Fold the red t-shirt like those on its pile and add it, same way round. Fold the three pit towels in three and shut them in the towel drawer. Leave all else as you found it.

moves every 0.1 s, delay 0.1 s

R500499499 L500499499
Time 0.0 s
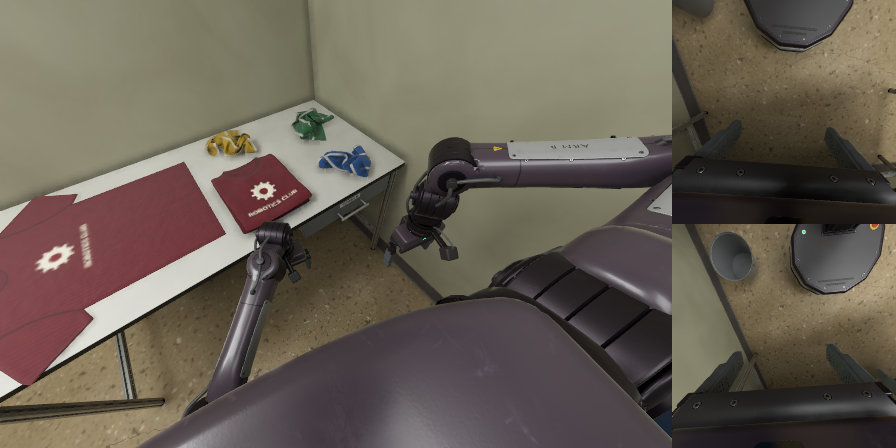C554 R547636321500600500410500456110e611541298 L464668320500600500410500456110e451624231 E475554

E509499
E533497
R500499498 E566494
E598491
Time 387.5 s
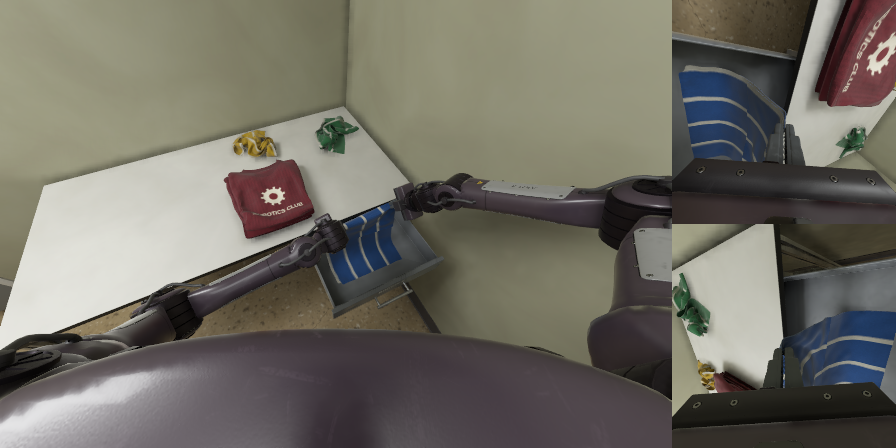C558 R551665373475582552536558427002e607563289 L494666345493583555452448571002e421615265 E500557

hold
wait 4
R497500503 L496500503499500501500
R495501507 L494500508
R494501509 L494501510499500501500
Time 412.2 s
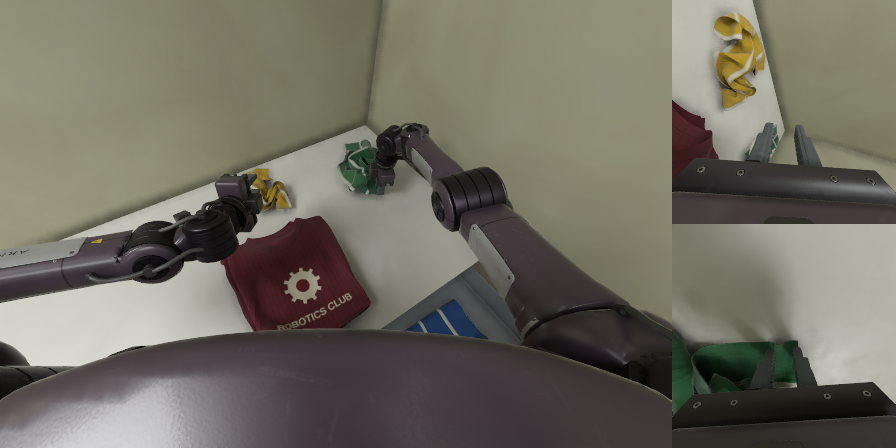C558 R539661386500600500509500400023e555575306 L451603341499542591500409542028e373554255 E500557

R501503496500500500490
R501503496500500500503
hold
R501502496499500501496
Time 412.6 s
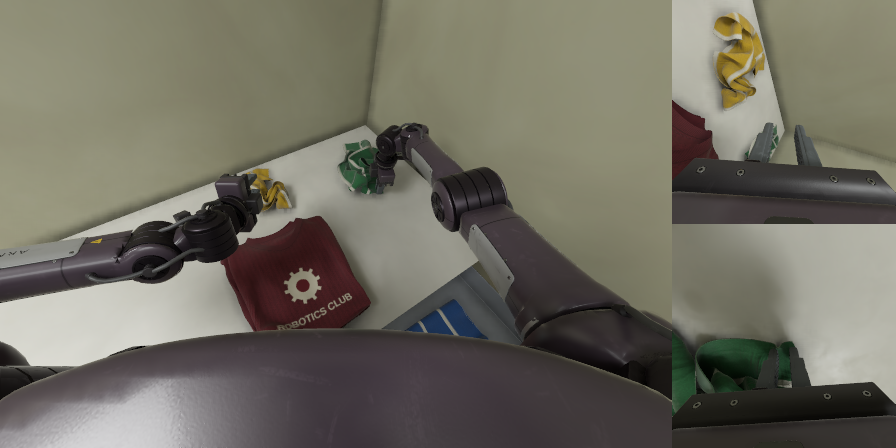C558 R539661386500600501509501400016e555575306 L451603341499542591500409542028e373554255 E500557

hold
R501503496500500500494
hold
hold
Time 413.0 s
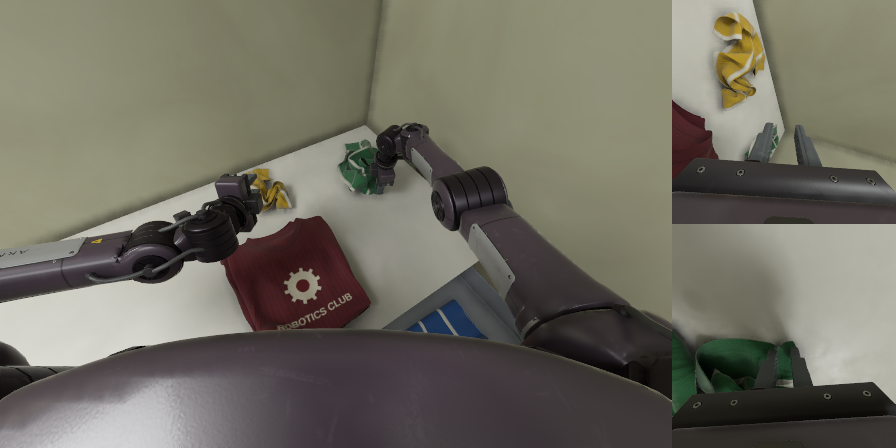C558 R539661386500600500509500400016e555575306 L451603341499542591500409542028e373554255 E500557

R501502496
hold
hold
R502502496500500500495
R502502496500500500495
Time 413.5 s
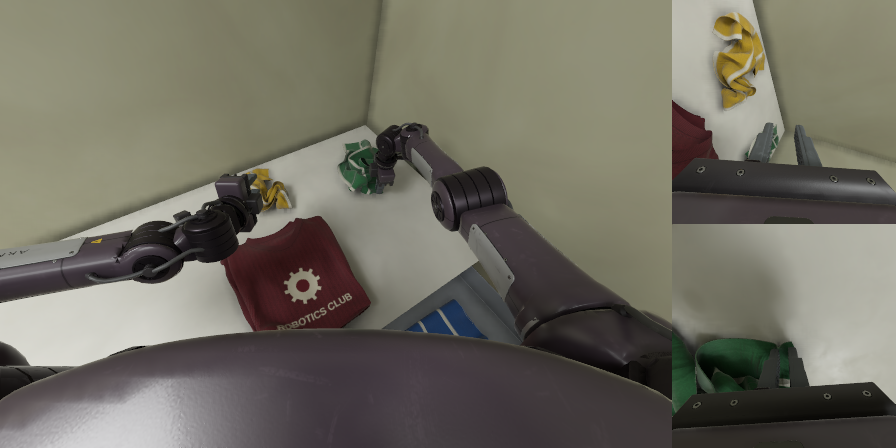C558 R539661386500600500509500400004e555575306 L451603341499542591500409542028e373554255 E500557

hold
R502502496500500500495
hold
hold
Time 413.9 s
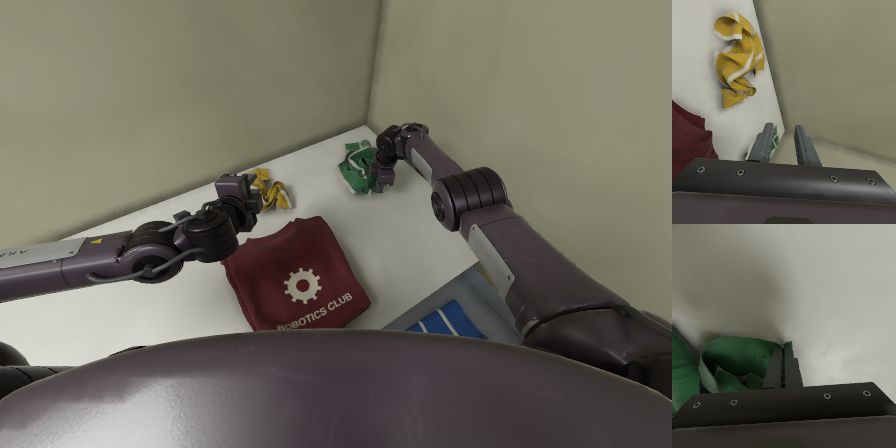C558 R539661386500600501509501400002e555575306 L451603341499542591500409542028e373554255 E500557

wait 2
R501501496 L501499499
R501497496e499496500 L501495499e500496501
R502491496e499489500 L501490498e501490501
R501483496e499484500 L501484498e501484502
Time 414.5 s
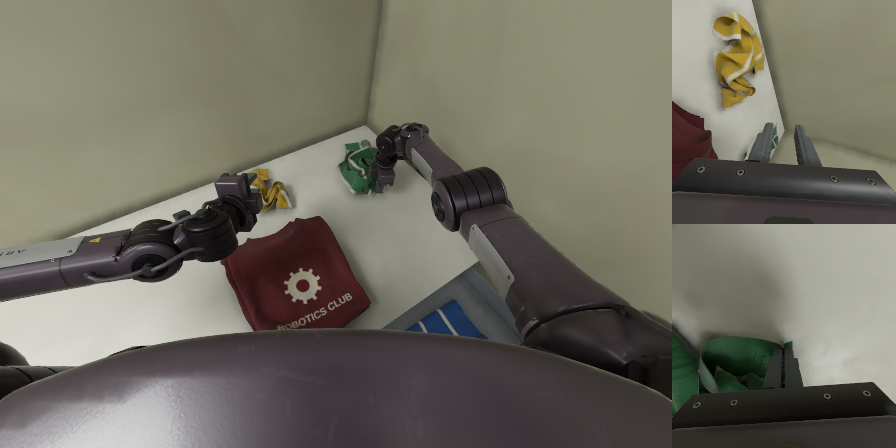C558 R539661385500600500509500400002e555574306 L451603341499542591500409542028e373553254 E500557

R501478496e500481500 L501480498e500482501
R501474496e500479500 L501475498e500481499
R501474497e500478500 L501476498e500479500
R501476497e499478500 L501478498e501478502
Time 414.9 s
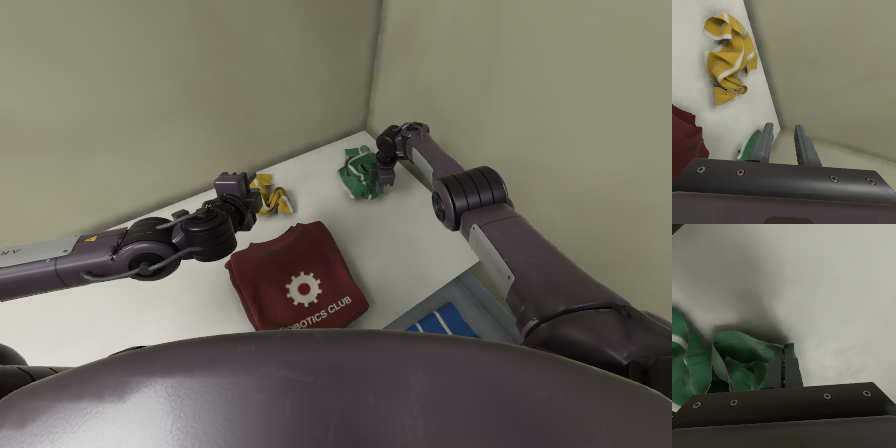C558 R539660385500600500509500400002e555575306 L451602341499542591500409542028e372554253 E500557

R501477496e499478500 L501478499e501479502
R501477497e499478500 L501479499e501478502
R501478497e499478500 L500479498e501478503
R501478496e499478500 L501479498e501478503
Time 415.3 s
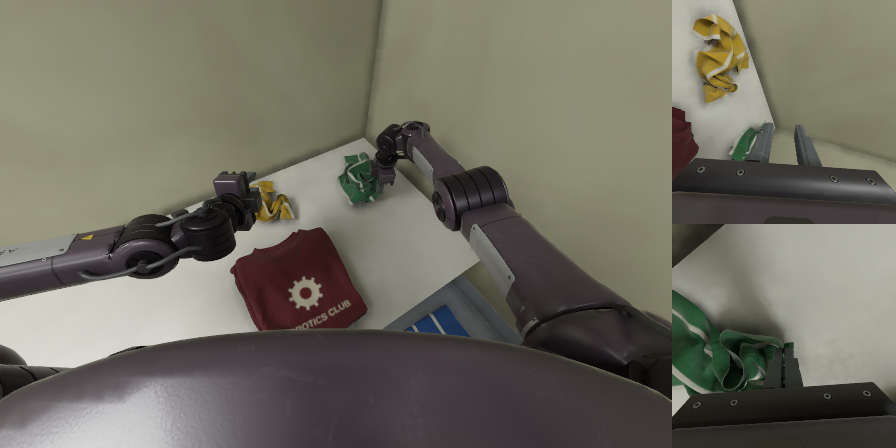C558 R539660385500600500509500400002e555573306 L451602341499542591500409542028e372552253 E500557

R501477496e499478500 L501479498e501479503
R501476497e499478500 L501478499e501479502
R501476497e499478500 L501478498e501478502
R501477496e499478500 L501479498e501478503
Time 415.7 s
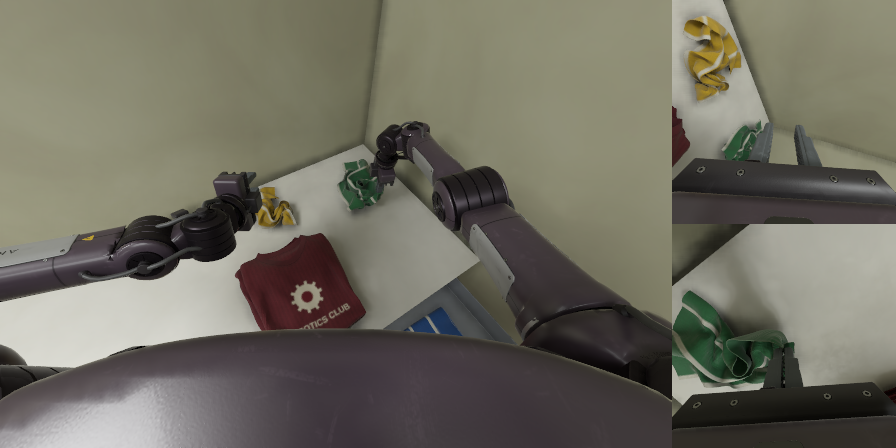C558 R539660385500600500509500400002e555573306 L451602341499542591500409542028e372553253 E500557

R501478496e499478500 L501479498e501478503
R501478496e499478500 L501479498e501479503
R501476496e499478500 L501478498e501479502
R501476497e499478500 L501478498e501478502
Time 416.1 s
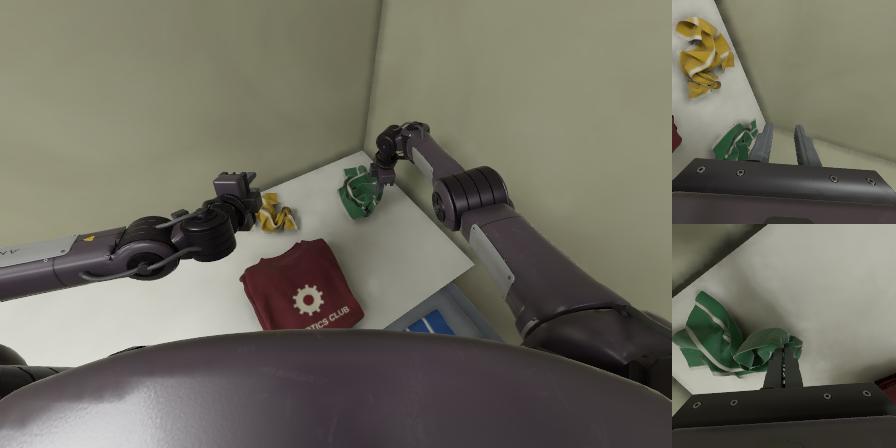C558 R539660385500600500509500400002e555575305 L451602341499542591500409542028e372554253 E500557

R501478497e499478500 L501479498e501478503
R501481496e498479500 L501483499e501479505
R501486496e498484499 L501488499e502483506
R501491496 L501493498e501491505
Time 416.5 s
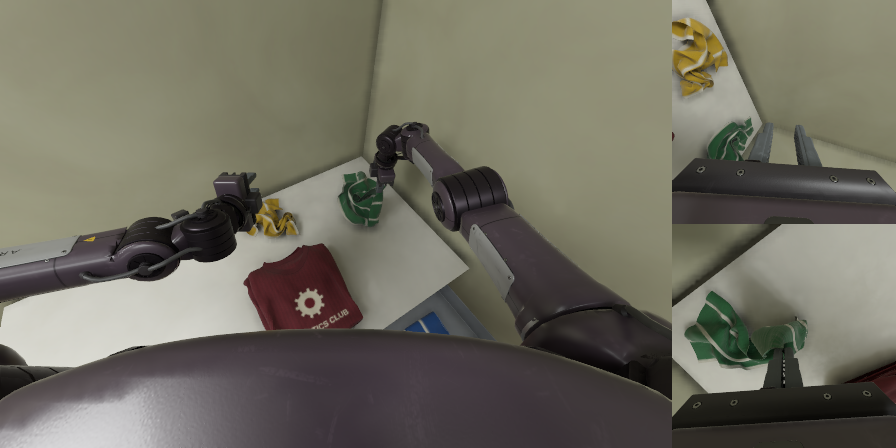C558 R539661385500600500509500400002e555575306 L451602341499542591500409542028e373554254 E500557

hold
R502498497
hold
hold
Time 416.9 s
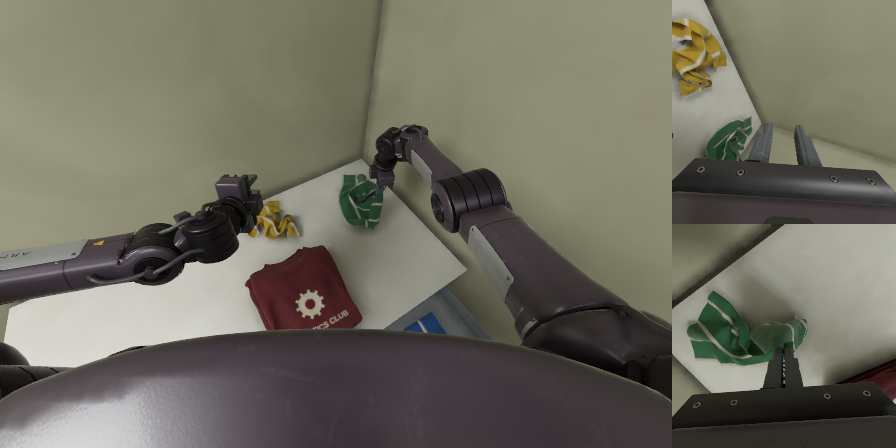C558 R539662385500600500509500400002e555575305 L451604341499542591500409542028e373554254 E500557

hold
hold
hold
hold
